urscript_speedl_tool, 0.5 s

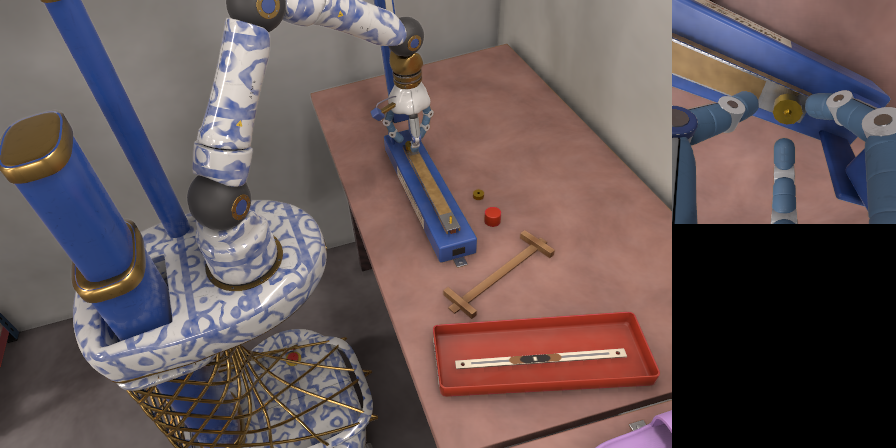R 59 786 1028, 0 100 0, -13 0 99, 40, tips 0 -30 146, 23 14 146, -23 14 146. Camera 1662, -10 71 70, 99 15 0

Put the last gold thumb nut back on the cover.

speedl(in_tool([-0.130, -0.153, -0.031, 0.00, 0.00, -0.08]), a=5)
rq_move(186)
set_thumb([0.000, 0.000, 0.000])
set_index([0.000, 0.000, 0.000])
set_middle([0.000, 0.000, 0.000])
